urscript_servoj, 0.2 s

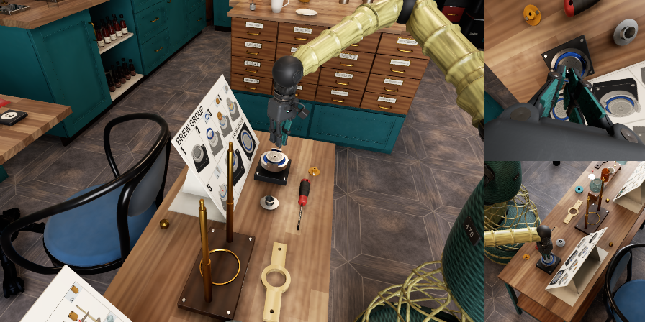R joints 135 62 39 119 103 73 -89, 625 -361 133, 1 -1 -100, 70 72 0, 9. Torso joints 499. Camera 613 496 718, 12 -77 -63, -98 -17 3
servoj([2.3606, 1.0737, 0.6882, 2.0797, 1.7933, 1.2749, -1.5580])
rq_move(234)
set_torso([0.499])

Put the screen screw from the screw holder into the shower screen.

servoj([2.3185, 1.0584, 0.6939, 2.0543, 1.7860, 1.2409, -1.6620])
rq_move(255)
